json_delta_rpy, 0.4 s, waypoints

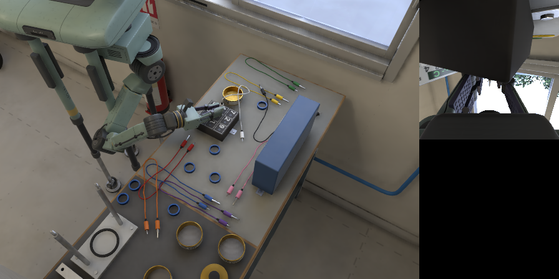R 549 -103 970, 69 70 -20, -71 70 0, 20. Base. Camera 808 -895 1963, -20 54 -82, 95 31 -3

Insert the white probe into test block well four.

{"arm": {"position": {"x": 11.8, "y": 14.8, "z": 15.8}, "rotation": {"roll": -0.3, "pitch": 0.7, "yaw": 0.5}}, "base": {"forward": 0.1, "left": 0.1, "turn_left": 0.0}}
